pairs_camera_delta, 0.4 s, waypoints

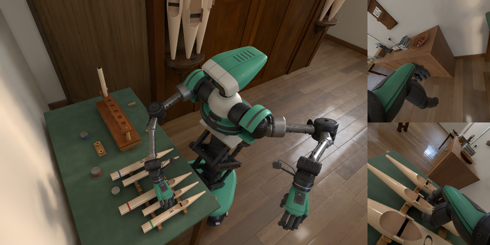R -84 392 1094, -6 70 71, 58 60 -55, 25, tips 15 27 124, 21 67 125, 4 67 125, -13 66 123, -27 66 109. L 381 354 829, -7 70 71, 33 -65 68, 62, tips 15 -9 125, 21 -85 126, 4 -86 125, -12 -86 122, -26 -84 111. Base. Camera 1093, 6 -71 -70

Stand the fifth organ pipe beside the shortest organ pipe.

R: position x=+2 y=-47 z=-43 rotation rx=-0.1 ry=-0.4 rz=+0.3 grip=-16 thumb thumb_x=+2 thumb_y=+30 thumb_z=-11 index index_x=-1 index_y=-18 index_z=-6 middle middle_x=+0 middle_y=-9 middle_z=-3 ring ring_x=+0 ring_y=-7 ring_z=-2 little little_x=+0 little_y=-2 little_z=+0 | L: position x=+0 y=+0 z=+0 thumb thumb_x=+0 thumb_y=+0 thumb_z=+0 index index_x=+0 index_y=+1 index_z=+0 middle middle_x=+0 middle_y=+0 middle_z=+0 ring ring_x=+0 ring_y=+0 ring_z=+0 little little_x=-1 little_y=-4 little_z=-2
